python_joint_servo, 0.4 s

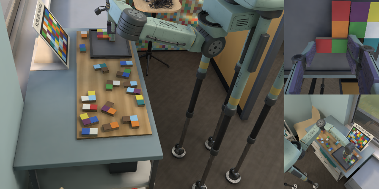R joints -3 107 89 106 73 86 -90, 531 -374 51, 0 0 -100, -21 -98 0, 55. Torso joints 583. Base. Camera 943 936 879, -32 -68 -66, -93 35 9
arm.servo_j([-0.061, 1.876, 1.555, 1.842, 1.272, 1.504, -1.565])
arm.gripper.move(0.055)
torso.move(0.583)
base.move(0.000, 0.000, 0.000)

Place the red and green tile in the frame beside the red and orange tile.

arm.gripper.move(0.070)
